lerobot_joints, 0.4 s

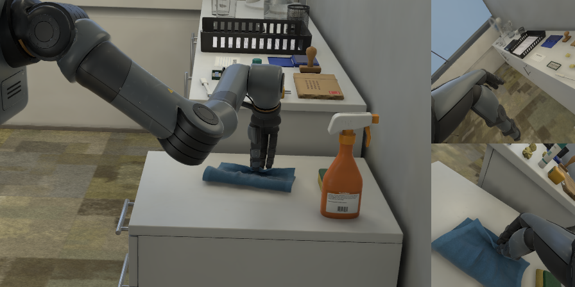R joints -12 56 12 100 58 -72 -2, 442 -544 35, -25 0 -97, 97 0 -25, 0, tips 16 38 124, 24 53 125, 6 52 125, -13 47 121. L joints 119 31 -71 54 -96 90 -131, 600 -89 500, 0 0 -100, -100 0 0, 96, tips 17 13 122, 29 -106 123, 6 -107 125, -18 -107 121. Torso joints 453. Camera -1107 -694 654, 93 15 -35, 17 -99 3
{"right_j1.pos": -11.7, "right_j2.pos": 55.9, "right_j3.pos": 12.2, "right_j4.pos": 100.5, "right_j5.pos": 58.0, "right_j6.pos": -71.9, "right_j7.pos": -1.8, "right_grip.pos": 0, "right_thumb_x.pos": 16.4, "right_thumb_y.pos": 38.3, "right_thumb_z.pos": 124.2, "right_index_x.pos": 24.0, "right_index_y.pos": 52.6, "right_index_z.pos": 124.7, "right_middle_x.pos": 5.6, "right_middle_y.pos": 52.3, "right_middle_z.pos": 125.1, "right_ring_x.pos": -12.6, "right_ring_y.pos": 47.4, "right_ring_z.pos": 121.2, "left_j1.pos": 119.5, "left_j2.pos": 30.6, "left_j3.pos": -71.5, "left_j4.pos": 54.0, "left_j5.pos": -96.0, "left_j6.pos": 89.5, "left_j7.pos": -130.7, "left_grip.pos": 100, "left_thumb_x.pos": 16.8, "left_thumb_y.pos": 12.6, "left_thumb_z.pos": 122.0, "left_index_x.pos": 29.1, "left_index_y.pos": -106.0, "left_index_z.pos": 123.5, "left_middle_x.pos": 5.6, "left_middle_y.pos": -106.9, "left_middle_z.pos": 124.6, "left_ring_x.pos": -18.0, "left_ring_y.pos": -107.0, "left_ring_z.pos": 121.0, "t1.pos": 452.8}

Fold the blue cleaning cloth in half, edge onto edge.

{"right_j1.pos": -11.2, "right_j2.pos": 55.9, "right_j3.pos": 11.2, "right_j4.pos": 99.9, "right_j5.pos": 58.9, "right_j6.pos": -71.4, "right_j7.pos": -4.5, "right_grip.pos": 0, "right_thumb_x.pos": 18.4, "right_thumb_y.pos": 53.0, "right_thumb_z.pos": 119.4, "right_index_x.pos": 23.1, "right_index_y.pos": 45.1, "right_index_z.pos": 122.1, "right_middle_x.pos": 5.6, "right_middle_y.pos": 48.5, "right_middle_z.pos": 123.4, "right_ring_x.pos": -13.0, "right_ring_y.pos": 47.3, "right_ring_z.pos": 121.2, "left_j1.pos": 119.5, "left_j2.pos": 30.6, "left_j3.pos": -71.5, "left_j4.pos": 54.1, "left_j5.pos": -96.0, "left_j6.pos": 89.5, "left_j7.pos": -130.6, "left_grip.pos": 100, "left_thumb_x.pos": 16.8, "left_thumb_y.pos": 12.6, "left_thumb_z.pos": 122.0, "left_index_x.pos": 29.1, "left_index_y.pos": -106.0, "left_index_z.pos": 123.5, "left_middle_x.pos": 5.6, "left_middle_y.pos": -106.9, "left_middle_z.pos": 124.6, "left_ring_x.pos": -18.0, "left_ring_y.pos": -107.0, "left_ring_z.pos": 121.0, "t1.pos": 452.8}
